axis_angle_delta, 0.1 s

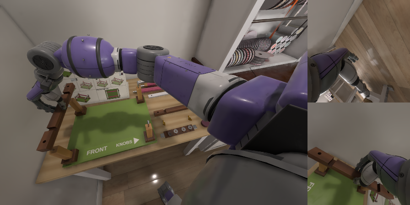R 587 88 989, 0 0 -100, 50 87 0, 22, tips 15 26 124, 24 63 126, 7 64 125, -10 43 56. L -195 247 483, -65 -65 -40, 31 -70 64, 96, tips 15 12 123, 21 -106 124, 4 -106 125, -13 -107 122. Base. Head -40 50. Camera 141 -50 1323, 49 -42 -76, -64 -76 0

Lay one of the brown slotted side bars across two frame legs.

right position: 1.6 2.3 -0.1; rotation: 0.01 -0.07 1.00 4.0; gripper: 0.7; thumb: 0.3 2.5 -0.8; index: -0.2 -1.3 -0.4; middle: -0.1 -1.0 -0.4; ring: 0.0 0.0 0.0
left position: 0.0 0.0 0.0; rotation: -0.13 -0.30 -0.95 0.1
base: 0.0 0.0 0.0
